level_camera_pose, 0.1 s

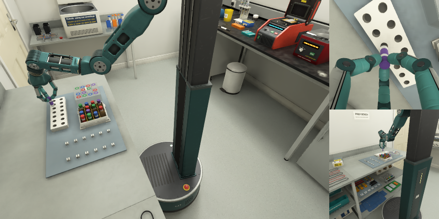R -601 599 787, 0 100 0, 82 1 -58, 13, tips 0 -14 152, 13 8 153, -14 8 153. Base. Camera 705, 0 65 76, 100 0 0
R350650447500600500582501442013t500500500i500500500m500500500 B500500500

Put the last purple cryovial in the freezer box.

R350642447500600500582500443000t500506497i492495496m508495496
